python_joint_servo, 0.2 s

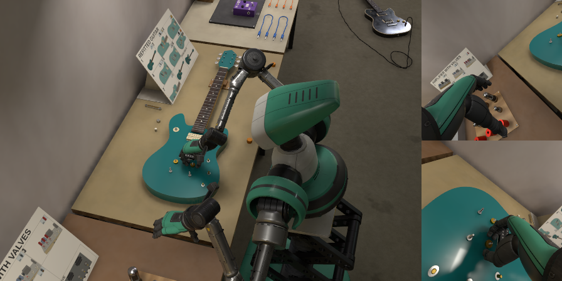R joints 136 22 -117 121 70 -72 107, 477 -1 59, 1 -1 -100, 100 -6 1, 29, tips 16 23 124, 24 67 125, 6 68 125, -10 40 62, -22 39 56. L joints -2 70 74 128 92 -112 20, 336 416 259, 0 0 -100, -100 0 0, 96, tips 15 12 123, 21 -106 124, 4 -106 125, -13 -107 122, -28 -104 102. Torso joints 144. Base. Camera -24 992 1400, 26 -62 -74, -93 -36 -3
right.servo_j([2.380, 0.389, -2.034, 2.117, 1.215, -1.250, 1.862])
right.gripper.move(0.029)
right.move_thumb(0.016, 0.023, 0.124)
right.move_index(0.024, 0.067, 0.125)
right.move_middle(0.006, 0.068, 0.125)
right.move_ring(-0.010, 0.040, 0.062)
right.move_little(-0.022, 0.039, 0.056)
left.servo_j([-0.031, 1.222, 1.300, 2.227, 1.609, -1.955, 0.345])
left.gripper.move(0.096)
left.move_thumb(0.015, 0.012, 0.123)
left.move_index(0.021, -0.106, 0.124)
left.move_middle(0.004, -0.106, 0.125)
left.move_ring(-0.013, -0.107, 0.122)
left.move_little(-0.028, -0.104, 0.102)
torso.move(0.144)
base.move(0.000, 0.000, 0.000)

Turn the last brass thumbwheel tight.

right.servo_j([2.382, 0.574, -2.077, 2.168, 1.172, -0.908, 1.326])
right.gripper.move(0.027)
right.move_thumb(0.015, 0.025, 0.124)
right.move_ring(-0.010, 0.040, 0.063)
right.move_little(-0.021, 0.039, 0.060)
left.servo_j([-0.030, 1.225, 1.301, 2.225, 1.611, -1.956, 0.346])
torso.move(0.143)
